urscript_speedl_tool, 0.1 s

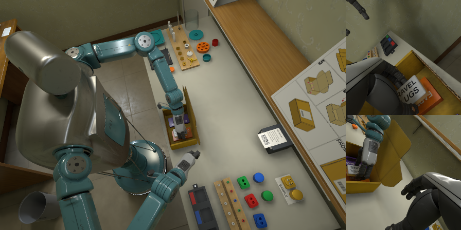R -34 791 167, 9 99 11, 61 -14 78, 72, tips 15 3 124, 21 90 126, 4 90 125. L -80 935 374, 0 100 0, -22 0 97, 43, tips 15 -16 124, 21 -73 126, 4 -74 125. Base. Camera 993, -11 88 45, 99 13 0

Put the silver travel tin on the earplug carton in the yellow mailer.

speedl(in_tool([0.000, 0.000, 0.000, 0.00, 0.00, 0.00]), a=5) # right
rq_move(63) # right
set_thumb([0.000, 0.000, 0.000]) # right
set_index([0.000, 0.000, 0.000]) # right
set_middle([0.000, 0.000, 0.000]) # right
speedl(in_tool([0.000, -0.002, 0.065, 0.00, 0.00, 0.00]), a=5) # left
rq_move(180) # left
set_thumb([0.000, 0.000, 0.000]) # left
set_index([0.000, 0.000, 0.000]) # left
set_middle([0.000, 0.000, 0.000]) # left
set_base([0.000, 0.000, 0.00])
